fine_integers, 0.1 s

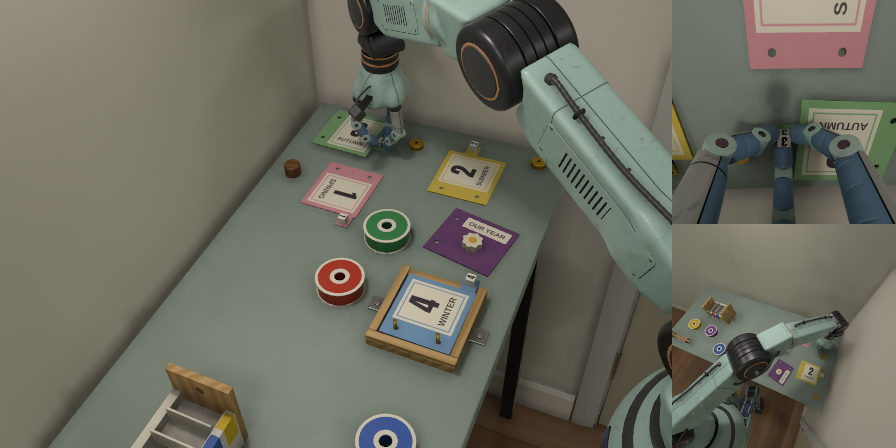R 317 -574 24, 1 0 -100, 58 -81 0, 10, tips 0 -13 147, 11 8 147, -10 5 146. Base. Camera 283 425 816, 9 -70 -70, -100 -5 -8
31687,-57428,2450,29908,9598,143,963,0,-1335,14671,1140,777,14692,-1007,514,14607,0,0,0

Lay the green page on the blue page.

31638,-57071,5050,29912,9597,141,0,0,-342,14196,-68,-24,14010,-60,-34,14038,0,2,0
